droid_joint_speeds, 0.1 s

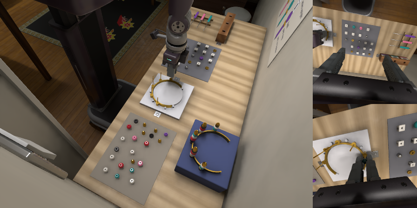R joints -19 45 42 90 3 3 16, 363 -85 849, 0 0 -100, 0 100 0, 13. L joints -10 14 19 125 1 22 9, 345 137 1062, 0 0 -100, 0 100 0, 94. Torso joints 835. Base. Camera 518 -566 1398, -22 49 -84, 90 44 3

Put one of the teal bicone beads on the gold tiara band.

[0.00, -0.04, 0.44, -0.46, -0.09, 0.06, 0.09, 0.91, 0.00, 0.07, -0.13, 0.07, 0.00, -0.01, 0.00, 0.00, -0.003, 0.000, 0.000, 0.00]
